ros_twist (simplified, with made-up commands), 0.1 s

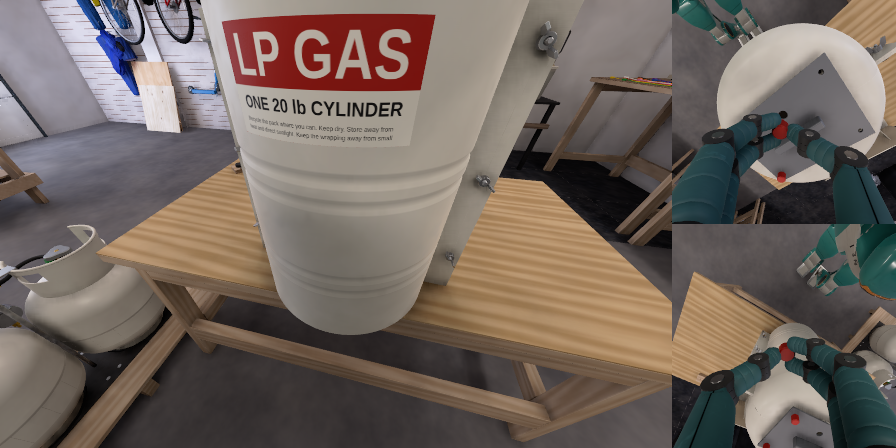R 360 -66 1202, 0 1 -100, -73 68 1, 4, tips 0 -11 145, 12 11 146, -12 8 146. L 473 180 1201, 0 -7 -100, 53 85 -6, 4, tips 0 10 144, 12 -11 146, -12 -10 146. Base. Head 26 38. Camera 184 38 1022, 71 35 -61, 44 -90 0

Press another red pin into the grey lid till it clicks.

right_twist: {linear: {x: 0.000, y: 0.000, z: 0.000}, angular: {x: 0.00, y: 0.00, z: 0.00}}
right_gripper: {position: 0.000}
right_thumb: {thumb_x: 0.000, thumb_y: 0.000, thumb_z: 0.000}
right_index: {index_x: 0.000, index_y: 0.000, index_z: 0.000}
right_middle: {middle_x: 0.000, middle_y: 0.000, middle_z: 0.000}
left_twist: {linear: {x: 0.000, y: 0.000, z: 0.000}, angular: {x: 0.00, y: 0.00, z: 0.00}}
left_gripper: {position: 0.000}
left_thumb: {thumb_x: 0.000, thumb_y: 0.000, thumb_z: 0.000}
left_index: {index_x: 0.000, index_y: 0.000, index_z: 0.000}
left_middle: {middle_x: 0.000, middle_y: 0.000, middle_z: 0.000}
cmd_vel: {linear: {x: -0.020, y: 0.166}, angular: {z: -0.18}}
head: {pan: 0.00, tilt: 0.00}
